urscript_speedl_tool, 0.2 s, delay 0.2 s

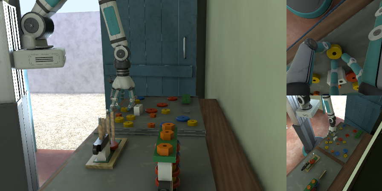R -98 324 1227, 0 100 0, 99 0 -15, 38, tips 0 -26 146, 113 -37 129, 16 22 147, -16 22 147, -111 -36 131. Base. Camera 358, -1 22 98, 100 3 0

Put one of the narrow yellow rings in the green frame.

speedl(in_tool([0.004, 0.000, 0.005, 0.00, 0.00, 0.00]), a=5)
rq_move(224)
set_thumb([0.000, 0.006, -0.001])
set_index([-0.017, 0.001, 0.012])
set_middle([0.000, 0.000, 0.000])
set_ring([0.000, -0.006, -0.001])
set_little([0.031, 0.009, 0.025])
set_base([0.000, 0.000, 0.00])
